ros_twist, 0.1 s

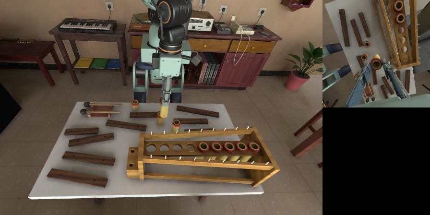R 452 7 999, 0 0 -100, 100 0 0, 39. Base. Camera 882 -42 1376, -71 6 -71, 3 100 5

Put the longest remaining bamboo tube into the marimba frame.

twist: {linear: {x: 0.174, y: 0.116, z: 0.091}, angular: {x: 0.00, y: 0.00, z: 0.00}}
gripper: {position: 0.030}
cmd_vel: {linear: {x: 0.000, y: 0.000}, angular: {z: 0.00}}
